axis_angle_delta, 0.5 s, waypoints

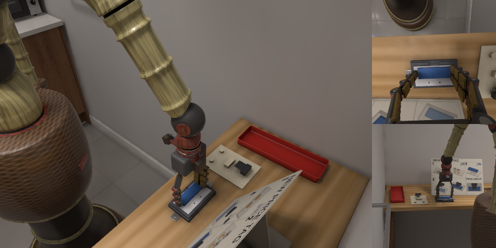R 580 -91 38, 0 0 -100, 56 83 0, 87. Camera 648 -595 729, -11 76 -64, 99 13 -2

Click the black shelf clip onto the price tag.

position: -0.1 0.0 0.0; gripper: 9.6
